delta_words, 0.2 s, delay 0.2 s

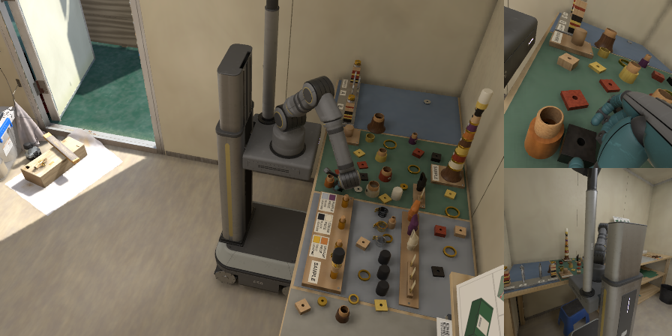R 346 1299 1233, -28 93 25, 66 0 75, 29, tips 13 11 91, 13 68 91, 5 37 62. Base. Camera 1318, 0 70 71, 100 -1 0

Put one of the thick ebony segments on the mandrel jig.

R left 2 down 12 away 2 tipaway 0 close 9t500504500i500494501m500500500 B500500500
